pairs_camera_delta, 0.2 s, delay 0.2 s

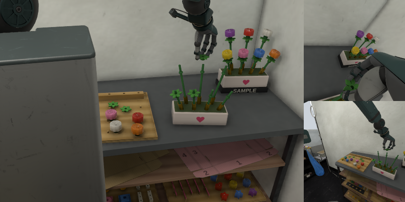R 176 -165 1098, -10 81 57, 71 -35 62, 27, tips 15 23 125, 24 59 126, 7 69 125. Base. Camera 669, 2 -86 -51

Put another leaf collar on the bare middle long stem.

position x=+5 y=+11 z=+3 rotation rx=+0.0 ry=+0.3 rz=+0.1 grip=-15 thumb thumb_x=+1 thumb_y=+4 thumb_z=+0 index index_x=+0 index_y=-2 index_z=-1 middle middle_x=+0 middle_y=-1 middle_z=+0 | base forward=+0 left=+0 turn_left=+0.0
